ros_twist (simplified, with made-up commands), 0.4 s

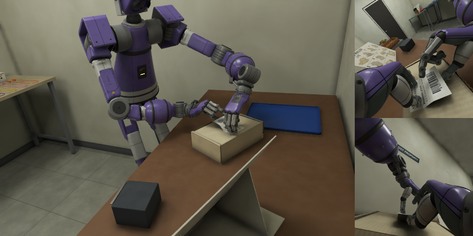R 488 125 124, 82 39 -43, 52 -16 84, 21, tips 14 21 123, 16 69 125, 6 44 69, -10 40 62. L 552 127 98, 1 0 -100, -22 98 0, 29, tips 15 -25 125, 21 -69 125, 4 -69 125, -13 -70 122. Base. Camera 1226 -548 611, -77 47 -43, 56 82 -11

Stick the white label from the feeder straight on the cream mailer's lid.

right_twist: {linear: {x: -0.018, y: -0.001, z: -0.002}, angular: {x: 0.00, y: 0.00, z: 0.00}}
right_gripper: {position: 0.024}
right_thumb: {thumb_x: -0.001, thumb_y: 0.014, thumb_z: 0.003}
right_index: {index_x: 0.000, index_y: 0.000, index_z: 0.000}
right_middle: {middle_x: 0.000, middle_y: -0.002, middle_z: 0.014}
right_ring: {ring_x: 0.000, ring_y: 0.000, ring_z: 0.004}
left_twist: {linear: {x: 0.000, y: 0.000, z: 0.000}, angular: {x: 0.00, y: 0.00, z: 0.00}}
left_gripper: {position: 0.033}
left_thumb: {thumb_x: 0.000, thumb_y: 0.000, thumb_z: 0.000}
left_index: {index_x: 0.000, index_y: 0.000, index_z: 0.000}
left_middle: {middle_x: 0.000, middle_y: 0.000, middle_z: 0.000}
left_ring: {ring_x: 0.000, ring_y: 0.000, ring_z: 0.000}
cmd_vel: {linear: {x: 0.000, y: 0.000}, angular: {z: 0.000}}
